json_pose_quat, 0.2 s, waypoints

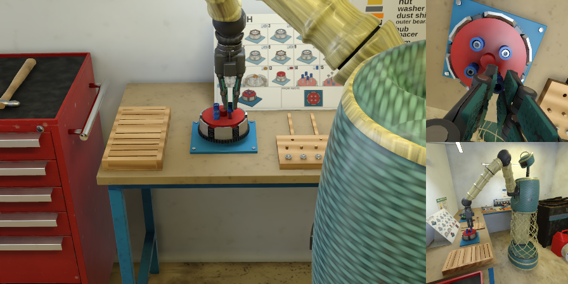R 559 -675 136, 0 1 -100, -95 -31 0, 12. Base. Camera 103 688 895, 30 -80 -53, -94 -34 -3
{"arm": {"position": [0.559, -0.675, 0.136], "rotation": [0.003, -0.811, 0.585, 0.002], "gripper": 0.012}, "base": [0.000, 0.000, 0.000]}

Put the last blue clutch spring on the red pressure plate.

{"arm": {"position": [0.559, -0.675, 0.134], "rotation": [0.003, -0.811, 0.586, 0.002], "gripper": 0.000}}
